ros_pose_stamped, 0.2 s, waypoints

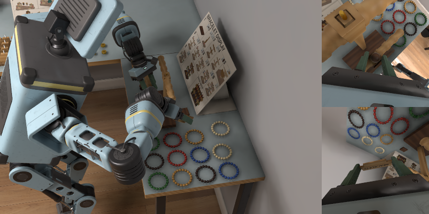R 493 -244 235, 63 7 -77, -51 79 -34, 89. L 452 20 148, 24 -44 -86, -88 -48 0, 38. Base. Camera 92 -1253 1481, 21 64 -74, 96 -29 1
right_pose: {position: {x: 0.4927, y: -0.2439, z: 0.2354}, orientation: {x: -0.316, y: 0.887, z: -0.076, w: 0.328}}
right_gripper: {position: 0.0888}
left_pose: {position: {x: 0.4523, y: 0.0201, z: 0.1480}, orientation: {x: 0.830, y: -0.493, z: 0.225, w: 0.132}}
left_gripper: {position: 0.0375}
base: {forward: 0.0000, left: 0.0000, turn_left: 0.000}

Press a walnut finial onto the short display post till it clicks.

right_pose: {position: {x: 0.4927, y: -0.2436, z: 0.2354}, orientation: {x: -0.316, y: 0.887, z: -0.077, w: 0.328}}
right_gripper: {position: 0.0802}
left_pose: {position: {x: 0.4445, y: 0.0383, z: 0.1710}, orientation: {x: 0.830, y: -0.493, z: 0.225, w: 0.133}}
base: {forward: 0.0000, left: -0.0001, turn_left: 0.000}
